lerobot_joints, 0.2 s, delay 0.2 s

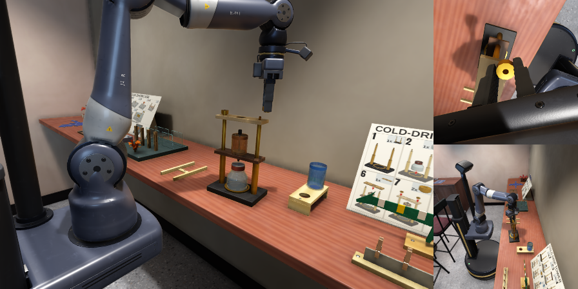R joints 29 18 69 0 93 -157, 431 -204 291, 0 0 -100, -79 -62 0, 23. Torso joints 374. Base. Camera -145 -534 360, 72 64 -27, 67 -74 4
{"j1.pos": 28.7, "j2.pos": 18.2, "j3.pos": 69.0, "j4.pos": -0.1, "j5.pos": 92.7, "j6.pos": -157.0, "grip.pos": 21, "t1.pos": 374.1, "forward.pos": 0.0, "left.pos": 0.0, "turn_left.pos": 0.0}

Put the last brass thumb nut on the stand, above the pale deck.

{"j1.pos": 25.1, "j2.pos": 17.6, "j3.pos": 67.7, "j4.pos": 0.4, "j5.pos": 94.3, "j6.pos": -160.1, "grip.pos": 12, "t1.pos": 374.1, "forward.pos": 0.0, "left.pos": -0.1, "turn_left.pos": 0.0}
